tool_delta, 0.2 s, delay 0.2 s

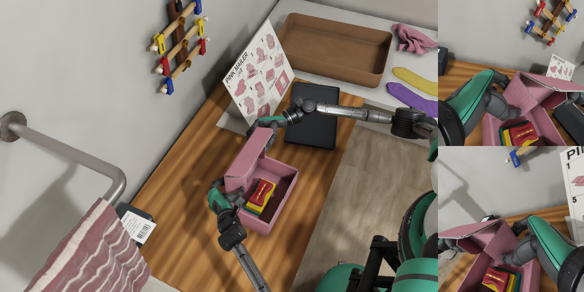R 89 1031 809, -45 41 -79, -88 -3 48, 37, tips 15 11 125, 24 62 126, 6 63 125, -10 40 66, -22 40 59. L 0 1032 653, 44 43 79, 87 3 -50, 38, tips 15 -10 124, 24 -63 125, 6 -63 125, -10 -41 66, -22 -39 59. Base. Camera 1195, -3 79 62, 100 4 0

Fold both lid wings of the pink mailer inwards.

R499504500500500500494t500504500i499498499m500493500r500500499l500500500 L500496501500500500490t501489499i500505500m500505499r500500499l500500500 B500500500
